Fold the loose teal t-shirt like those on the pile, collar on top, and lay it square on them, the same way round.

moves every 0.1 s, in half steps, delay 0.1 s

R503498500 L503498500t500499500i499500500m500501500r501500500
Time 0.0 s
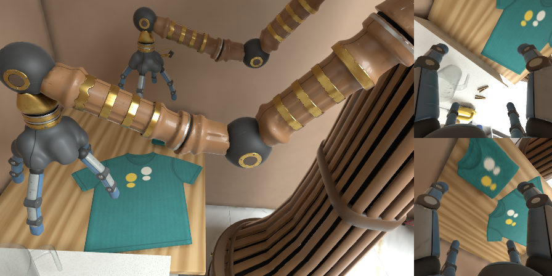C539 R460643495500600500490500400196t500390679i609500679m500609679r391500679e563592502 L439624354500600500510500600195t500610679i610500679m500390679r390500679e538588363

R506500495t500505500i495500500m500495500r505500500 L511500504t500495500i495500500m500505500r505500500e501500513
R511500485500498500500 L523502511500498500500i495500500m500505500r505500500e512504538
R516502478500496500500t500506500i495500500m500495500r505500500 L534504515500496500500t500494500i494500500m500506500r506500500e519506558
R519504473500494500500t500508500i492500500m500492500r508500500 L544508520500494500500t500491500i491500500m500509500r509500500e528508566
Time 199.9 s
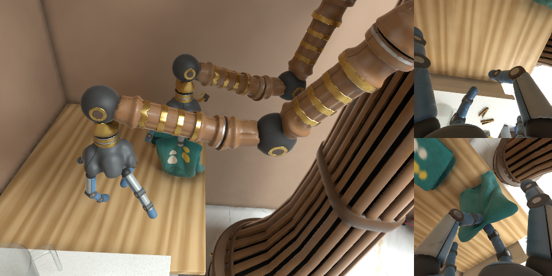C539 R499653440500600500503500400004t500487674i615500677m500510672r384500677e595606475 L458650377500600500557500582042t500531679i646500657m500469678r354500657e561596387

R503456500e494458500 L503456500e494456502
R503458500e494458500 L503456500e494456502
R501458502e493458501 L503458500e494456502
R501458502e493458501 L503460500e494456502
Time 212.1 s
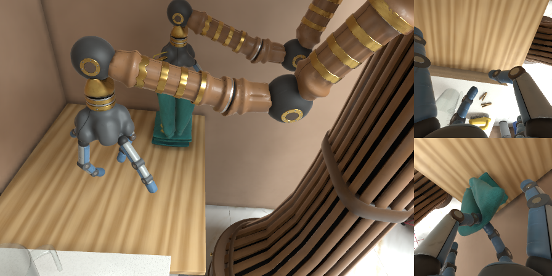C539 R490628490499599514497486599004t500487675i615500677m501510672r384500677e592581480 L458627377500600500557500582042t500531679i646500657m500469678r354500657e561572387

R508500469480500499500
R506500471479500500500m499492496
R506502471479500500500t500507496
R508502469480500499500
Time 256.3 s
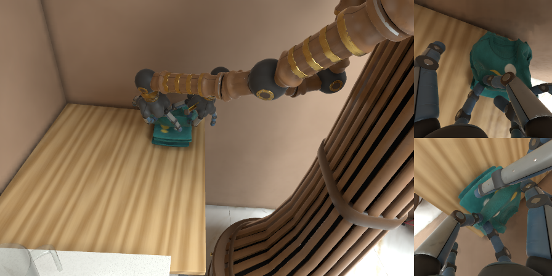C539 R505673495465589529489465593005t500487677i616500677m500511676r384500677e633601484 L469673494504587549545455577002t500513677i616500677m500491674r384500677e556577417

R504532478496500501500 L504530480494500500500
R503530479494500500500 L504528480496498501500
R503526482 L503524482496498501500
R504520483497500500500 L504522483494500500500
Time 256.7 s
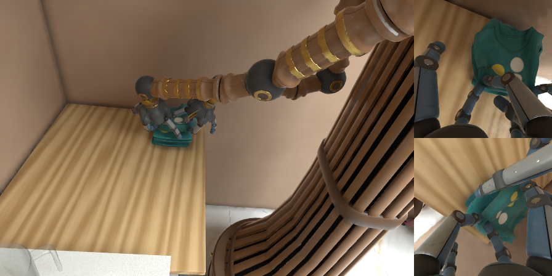C539 R505680491465590527489468594005t500487677i616500677m500511676r384500677e633602484 L470680490504589546544458579002t500513676i616500677m500491674r384500677e554577415

R505516488497500500500 L504516486
R504514489 L502512487
hold
hold
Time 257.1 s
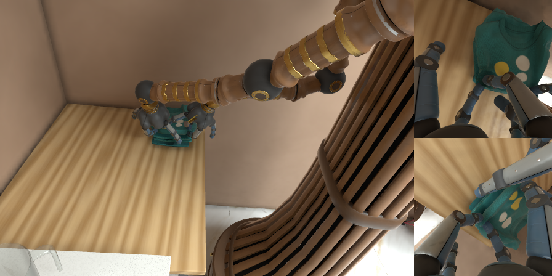C539 R506683489465590526489469594005t500487678i616500677m500511676r384500677e632602483 L470683488504590544544459580002t500513676i616500677m500491675r384500677e552576414

hold
L503498497
R500500497
R502502496 L502500496
R502504493 L503504495
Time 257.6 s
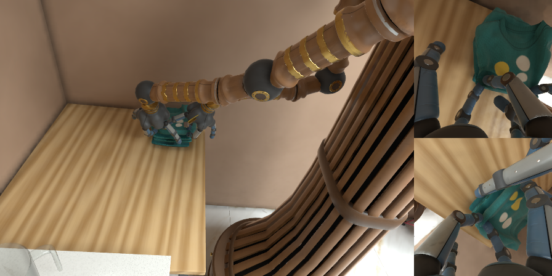C539 R506683489465590525489469594005t500487678i616500677m500511676r384500677e632602483 L470683488504590544544459580002t500513676i616500677m500491675r384500677e552576414

R502504493 L503504495
R502502496 L503502495
R502500496t500504498 L502500496
hold
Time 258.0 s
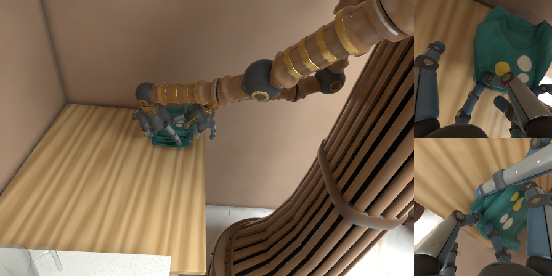C539 R506684488465590526489469594005t500487678i616500677m500511676r384500677e632602483 L470684487504590544544459580002t500513676i616500677m500491675r384500677e552576414

Lm500512493
R502500499 Lt500491495
Lt500494496i506500498m500508495r494500497
Lt500500499i516500492m501500500r481500490
Lt500507502i522500487m500489503r478500487
Lt500508503i517500489m500487504r480500487
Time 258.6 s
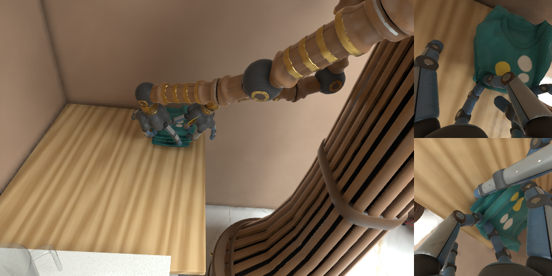C539 R506684488465590526489469594005t500487678i616500677m500512676r384500677e632602483 L470684487504590544544459580004t500514676i626500672m500490675r373500671e552576414

Lt500508503i515500489m500488504r485500489
Lt500504501i510500492m500495502
Lt500505500m500496500
Lt500503500
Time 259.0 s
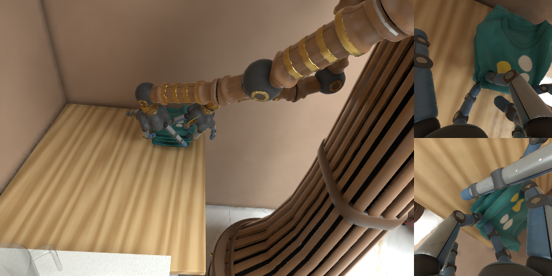C539 R506684488465590526489469594005t500487678i616500677m500512676r384500677e632602483 L470685487504590544544459580024t500522679i644500659m500478679r355500659e552576414

Lt500502500i501500499r498500498
hold
L499496496
L496492495
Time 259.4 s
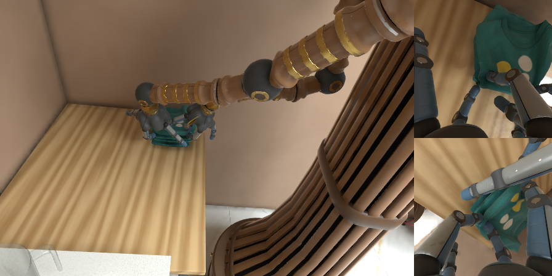C539 R506684488465590526489469594005t500487678i616500677m500512676r384500677e632602483 L470684487504590544544459580029t500524679i644500659m500476679r356500659e552576414

L489488494i502500498
L484484490
Rt500503498i506500497m500496498r495500497 L479480489
Rt500499500i517500491m500501501r483500491 L478478487
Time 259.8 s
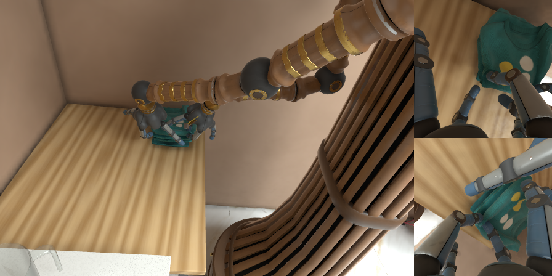C539 R506684488465590526489469594005t500487678i616500677m500512676r383500677e632602483 L466682486504590544544459580029t500525679i644500660m500476679r356500659e549575414

Rt500495501i521500488m500507502r476500485 L481478485i503500497
Rt500496501i523500484m500506502r480500487 L485478483t500501500m500499500
Rt500492501i516500488m500511502r485500489 L488480484496500501500e492490507
Rt500497500m500507502r491500493 L490482482493500501500t500501500m500498500
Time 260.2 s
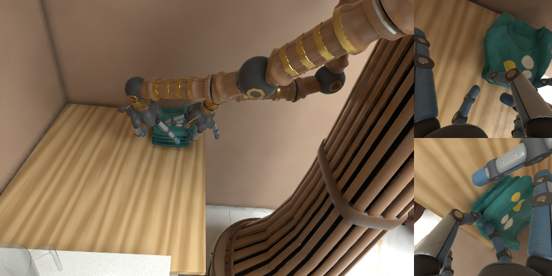C539 R506684488465590525489469594017t500481679i642500661m500517678r359500661e632602483 L462677482504590543544460580030t500525679i644500660m500475679r356500659e548574414

R502498499t500494500m500512502 L493482480492502499500
Rt500499500m500508501 L492482475490502501500t500501500
R502492496t500496500i502500498m500509501e495500507 L492482475490500501500
R502484496m500506500 L492482473492500499500t500501500m500499500
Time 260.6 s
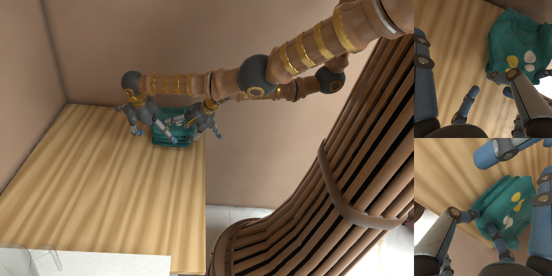C539 R506684488465590525489469594032t500477679i644500659m500528679r354500657e632601484 L459674478504593537545465582033t500526679i644500660m500474679r356500659e548574415

R505478496t500497500m500502500 L492482470492500499500t500501500
R506472495t500498500m500498499 L494482466490502501500t500502500m500498500
R505466493 L492482464490502501500t500501500
R508466493t500498500i503500497m500498500 L494484463492500499500t500501500
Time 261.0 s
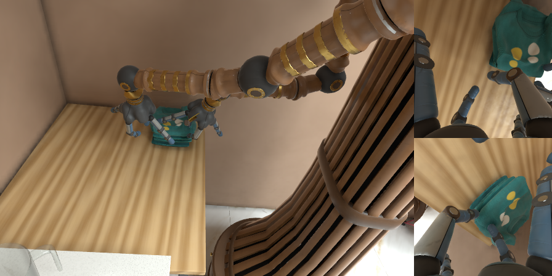C539 R506678487465590525489469594036t500473679i644500660m500529679r354500657e633601485 L457670471504595531546471584036t500528679i644500660m500472678r356500659e549575414

R508468493t500499500 L494484460492500499500
R506470495 L493484458490502501500t500501500m500499500
R505472493499502498500 L493484456490502501500t500501500
R506474492499502496500 L493484453490500501500t500502500m500498500
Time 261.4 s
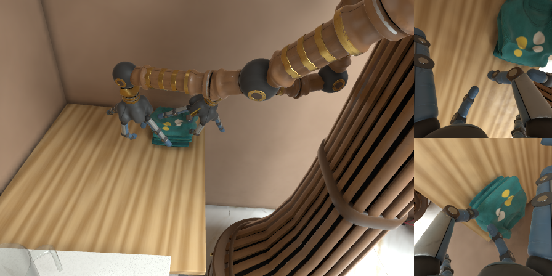C539 R508672486466591525489470595036t500472679i644500660m500528679r354500657e635601485 L455667462504597524546477586037t500529679i644500660m500471679r356500659e549576412

R508474493499502496500 L493482453492500499500t500501500
R508474493499504496500 L493482450492500499500t500501500
R508476493499504496500 L494484447490502501500
R508476493499502496500 L495486446489502499500t500501500m500499500
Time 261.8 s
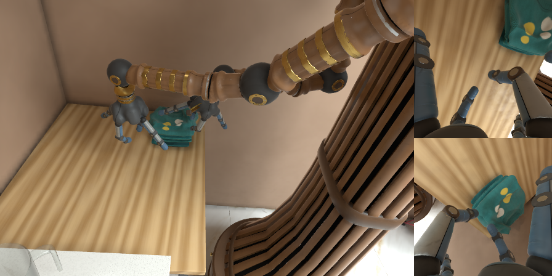C539 R509666485469592525490471595036t500472679i644500660m500528679r354500657e634601484 L453664451503598517547483587040t500530679i644500660m500470679r356500659e550578410

R510476494499502496500 L495484443490500498500t500501500
R510476494499504496500 L494482441492500499500t500502500m500498500
R510476494499504496500 L495484440490500501500
R510478494 L497484439490500501500m500499500
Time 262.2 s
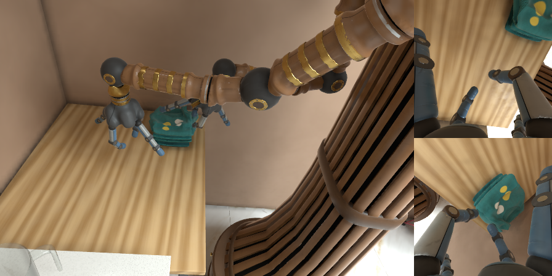C539 R511661484473593524491473596036t500472679i644500660m500528679r354500657e634601484 L452661438504599510547489588044t500532679i644500660m500468679r356500659e550580407

R508484493500502497500 L499490456
hold
hold
hold
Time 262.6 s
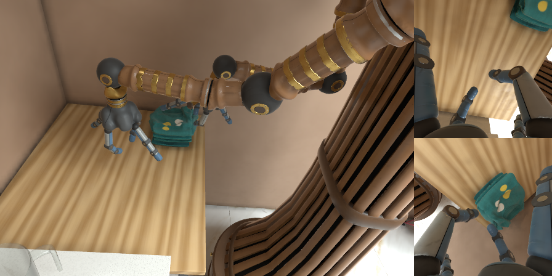C539 R512660484474593524492473596036t500472679i644500660m500528679r354500657e633601484 L451660433504600508547491588044t500532679i644500660m500468679r356500659e551581405

hold
hold
R492498515499500498500
R481500533496502495500
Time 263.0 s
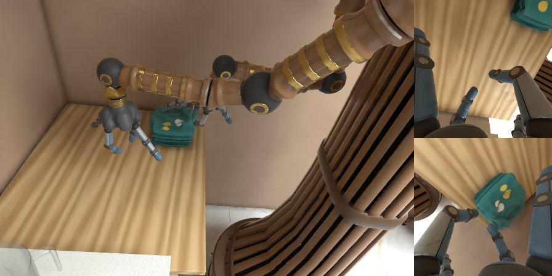C539 R511660485474594524491473596036t500472679i644500660m500528679r354500657e632601483 L451660433504600508547491588044t500532679i644500660m500468679r356500659e551581405

R472502543495504494500
R467500545495502494500
R467502550493502492500
R465502552493504492500
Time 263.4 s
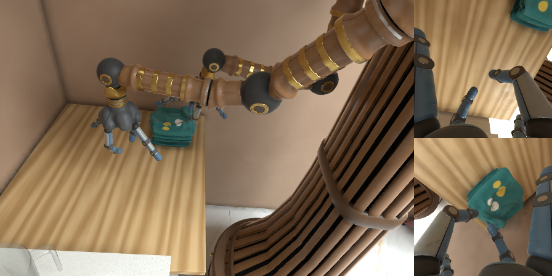C539 R504661495480596520492478597036t500472679i644500660m500528679r354500657e623603482 L451660433504600508547491588044t500532679i644500660m500468679r356500659e551581405

R467504550493504492500 L503496497
R465506552492504491500i502500498m500499499
R465508552492504491500i504500497m500499500
R466510549491504492500
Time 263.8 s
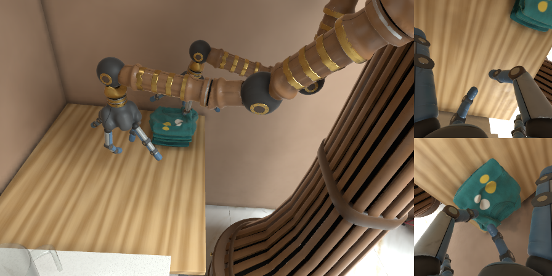C539 R496663507487598515493485599036t500472679i644500660m500528679r354500657e609603481 L451659433503600508547491588044t500532679i644500660m500468679r356500659e551581405

R469512546492504491500i502500498
R472512543491504489500
R475512538491504489500
R477514534492504491500
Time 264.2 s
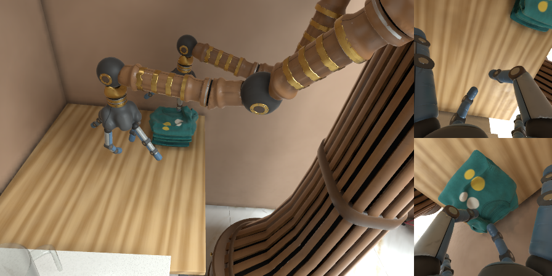C539 R490666517495600507495493600036t500472679i646500657m500527679r354500657e594602482 L451660433503600508547491588044t500532679i644500660m500468679r356500659e551581405

R481516527493502492500
R483516523493502495500
R485520519493502498500
R486524515494500500500
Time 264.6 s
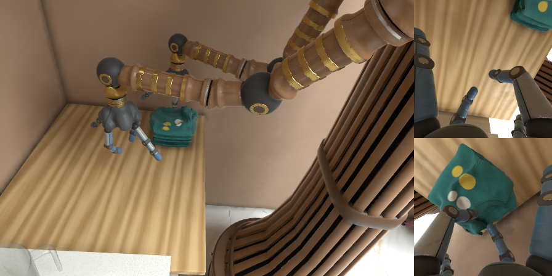C539 R486671522500600501497499600035t500472679i646500658m500527679r354500657e584600484 L451660433503600508547491588044t500532679i644500660m500468679r356500659e551581405

R492526512494500500500
R495524510496500501500
R497524505496500501500
R498522501
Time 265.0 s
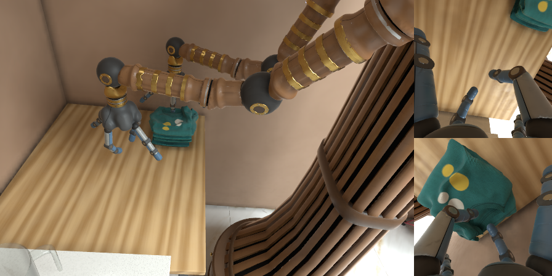C539 R484677525500600497497503600035t500472679i646500658m500527679r354500657e580599485 L451660433503600508547491588044t500532679i644500660m500468679r356500659e551581405

R502520499
R503518497
R503516497
R502514499
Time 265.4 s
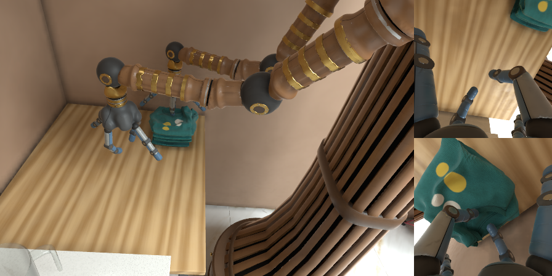C539 R484682525500600497497503600035t500472679i646500658m500527679r354500657e579598485 L451660433504600508547491588044t500532679i644500660m500468679r356500659e551581405

R502512499
R503510497
hold
hold
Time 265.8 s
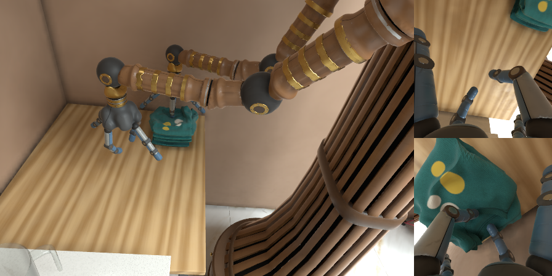C539 R484684525500600497497503600035t500473678i646500658m500527679r354500657e579598485 L451660433504600508547491588044t500532679i644500660m500468679r356500659e551581405

R502500499500500500500t500500501
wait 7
Rt500499500
hold
Rt500502500m500497500
R503502497t500505498i498500501m500493497r501500501
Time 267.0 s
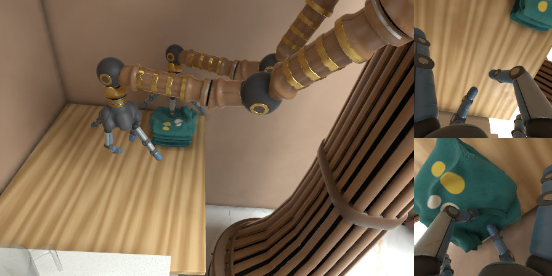C539 R484684525500600496497504600034t500473679i646500658m500527679r354500657e579598486 L451660433504600508547491588044t500532679i644500660m500468679r356500659e551581405

Rt500509496i493500506m500487494r505500504
R502500499t500512494i492500506m500483491r509500508
Rt500509496i492500506m500488494
R502498499i492500506r508500506
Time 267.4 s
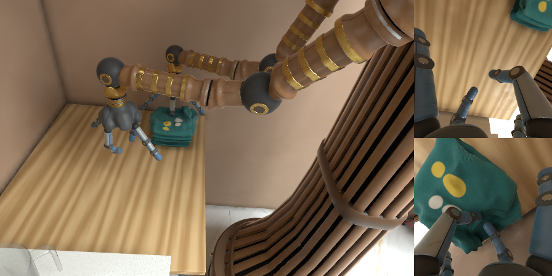C539 R484684525500600496497504600006t500485674i638500664m500511671r361500664e579598485 L451660433504600508547491588044t500532679i644500660m500468679r356500659e551581405

Rt500502499i492500505m500497499r508500506
Rt500491505i510500492m500512507r491500492
Rt500495504i509500493m500507505r492500493
Rt500501500i501500499m500498500r498500498
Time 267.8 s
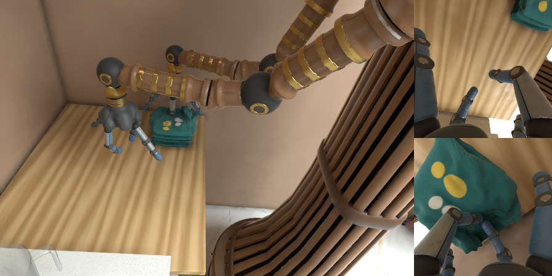C539 R484684525500600496497504600015t500481676i641500662m500516675r359500662e579598485 L451659433504600508547491588044t500532679i644500660m500468679r356500659e551581405

Rt500507496i493500505m500489494r508500506
Rt500507497i492500506m500489495r508500506
Rt500492505i507500495m500512506r492500494
hold
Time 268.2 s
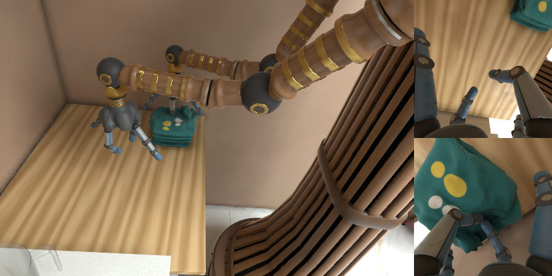C539 R484684525500600496497504600003t500486674i636500665m500509672r363500665e579598485 L451660433504600508547491588044t500532679i644500660m500468679r356500659e551581405

Ri509500493
Rt500494502i505500496r497500497
Rt500495502
Rt500495502r498500498
Rr496500497
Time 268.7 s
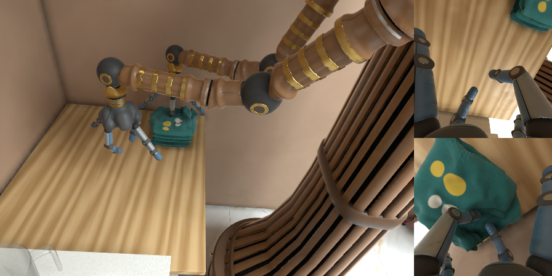C539 R484684525500600496497504600024t500479678i646500658m500522678r357500660e579598485 L451660433504600508547491588044t500532679i644500660m500468679r356500659e551581405

Rt500503501m500496500r497500497
R503496497
R502492496t500504500m500495500
R502492496t500505500m500495500
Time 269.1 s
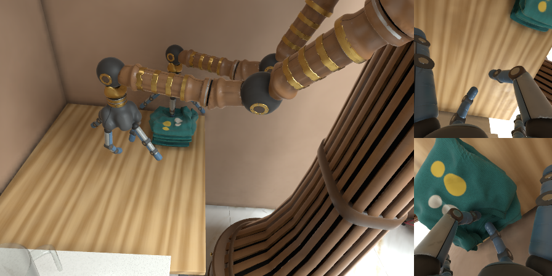C539 R484683525500600496497504600018t500481679i646500658m500519679r354500658e579598485 L451660433504600508547491588044t500532679i644500660m500468679r356500659e551581405

R503488495t500505500m500495500
R505486493t500505500m500495500
R505482493t500505500m500495500
R503478492t500505500m500495500
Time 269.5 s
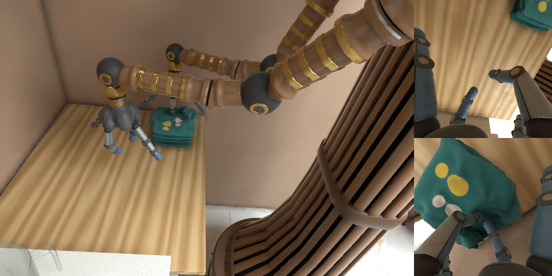C539 R484681524500600497497503600007t500487679i646500658m500514679r354500657e580599485 L451660433504600508547491588044t500532679i644500660m500468679r356500659e551581405

R504476489t500505500m500494500
R502476487503500500500t500505500m500494500
R504474486t500505500m500493501
R504470483503500500500t500505497i499500501m500492495r501500501
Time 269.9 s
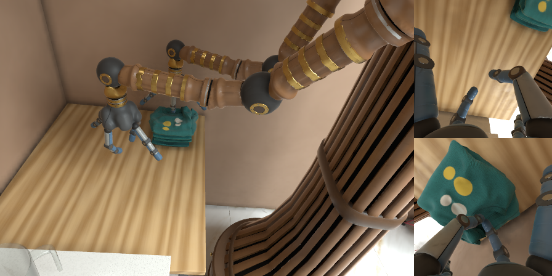C539 R484676522500600498497502600000t500492680i646500658m500509681r354500657e582599484 L451660433504600508547491588044t500532679i644500660m500468679r356500659e551581405

R505470482t500504497i497500502m500493495r503500503
R504470483502500499500t500503498i498500501m500496496r502500502
R502470485502500499500t500510494i496500503m500485491r506500505
R502474485t500512494i493500506m500483490r507500506
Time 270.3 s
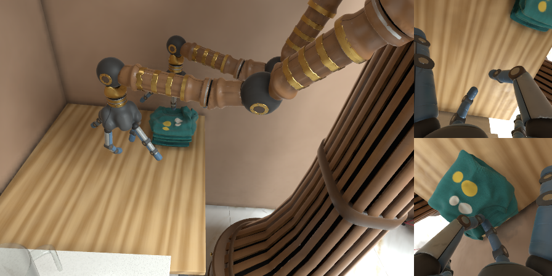C539 R485670519500600499497501600000t500493679i643500660m500508680r356500659e584600483 L451660433504600508547491588044t500532679i644500660m500468679r356500659e551581405

R504482489t500510495i493500506m500484491r508500506
R503490495i492500506m500485491r508500506
Rt500506496i492500506m500490494r505500504
Rt500505497i495500503m500491495r504500502
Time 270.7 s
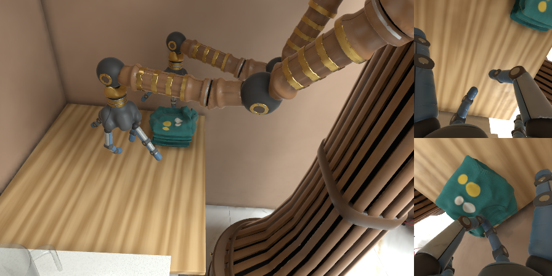C539 R485667517500600499497501600000t500494679i635500666m500508680r365500667e584600483 L451660433504600508547491588044t500532679i644500660m500468679r356500659e551581405

Ri499500501m500490494r500500499
Rt500508495i499500500m500486492
Ri498500501r503500502
Ri496500502r505500503
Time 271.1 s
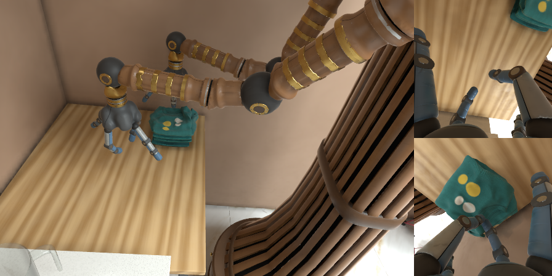C539 R485667517500600499497501600000t500494679i631500669m500508680r367500667e584600483 L451660433504600508547491588044t500532679i644500660m500468679r356500659e551581405

Rt500510495i496500503m500484491r506500504
Rt500510494i495500503m500484490r505500503
Rt500509495m500485491r504500503
Rt500507496i498500501m500488493r502500501
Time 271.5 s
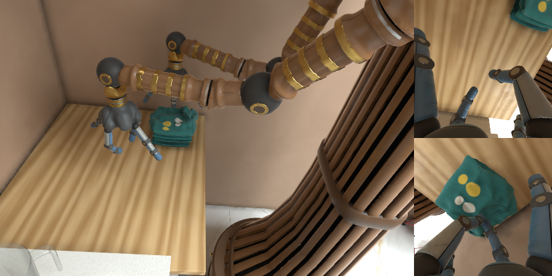C539 R485667517500600499497501600000t500494679i626500672m500508680r373500671e584600483 L451660433504600508547491588044t500532679i644500660m500468679r356500659e551581405

Rt500508495i501500500m500487492
Rr499500499
Rm500486492
Rt500510494i499500500m500483490r500500501
Rt500511494r503500502
Ri498500501r504500502
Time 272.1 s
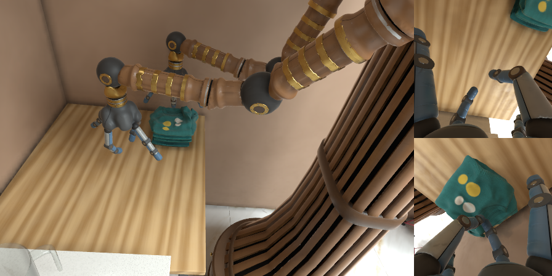C539 R485667517500600499497501600000t500494679i625500672m500508680r374500672e584600483 L451660433504600508547491588044t500532679i644500660m500468679r356500659e551581405

Rt500510494i497500502m500484490r503500501
Rt500508495i498500501m500486492
Ri499500500r498500499
Rt500509495i501500499m500485491
Rt500510494i501500500m500484490r499500500
hold
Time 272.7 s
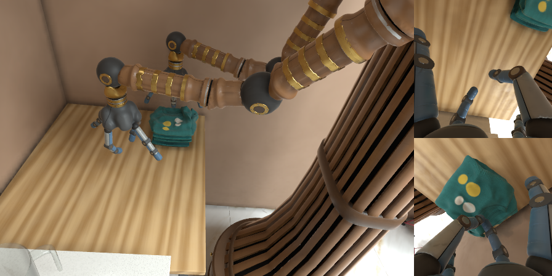C539 R485667517500600499497501600000t500494679i624500673m500508680r376500673e584600483 L451660433504600508547491588044t500532679i644500660m500468679r356500659e551581405

Ri499500501r501500501
Rm500483490r502500501
Ri499500500
hold
Ri499500500m500484490
Rt500510495m500484491
hold
Rt500509495i501500500m500485491
Rt500506497i503500498m500489494r497500498
Ri506500496m500490494r493500496
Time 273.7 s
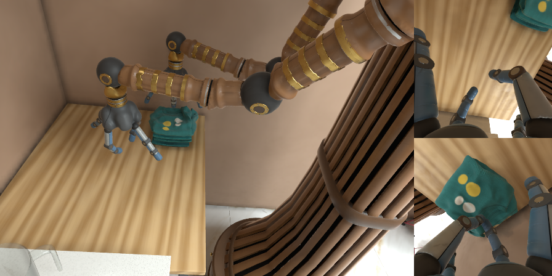C539 R485667517500600499497501600000t500494679i623500673m500508680r377500674e584600483 L451660433504600508547491588044t500532679i644500660m500468679r356500659e551581405

Ri507500496r492500495
Rt500506497i508500496m500491495r492500495
Rt500505497i507500496r494500496
Ri505500497r495500497
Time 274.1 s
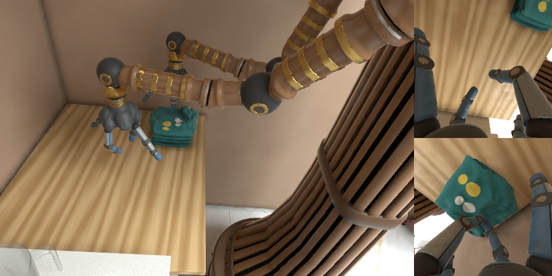C539 R485667517500600499497501600000t500494680i633500668m500509680r368500668e584600483 L451660433504600508547491588044t500532679i644500660m500468679r356500659e551581405

Ri504500497r496500497
Rt500506496i502500498m500489494
Ri500500499r500500501
Rt500508496i497500502m500487493r502500502
Rt500509495i495500504m500485491r506500504
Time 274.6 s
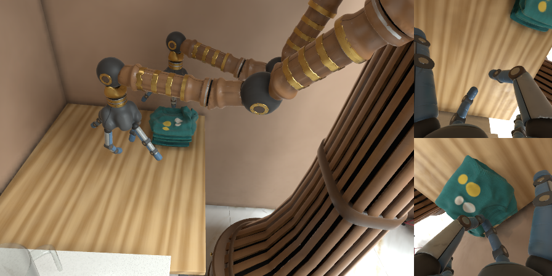C539 R485667517500600499497501600000t500493679i635500666m500508680r363500666e584600483 L451660433504600508547491588044t500532679i644500660m500468679r356500659e551581405

Ri494500504m500486492r501500500
Rt500507496m500489493r495500496
Rm500488493
hold
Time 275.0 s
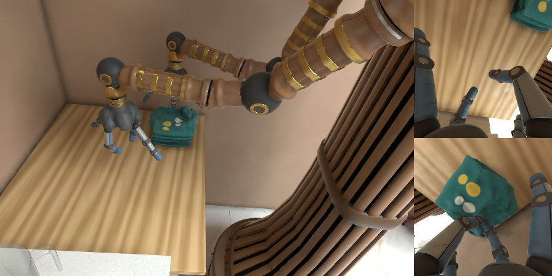C539 R485667517500600499497501600000t500494679i629500670m500508680r371500671e584600483 L451660433504600508547491588044t500532679i644500660m500468679r356500659e551581405

Rt500508495m500487492
Ri499500501r495500496
Rm500486492
Rt500510494i497500502m500483490r496500497
Rt500511494i496500502r496500497
Rt500510494i496500502r497500498
Ri497500502m500484491
Rt500509495m500485491
Ri499500500
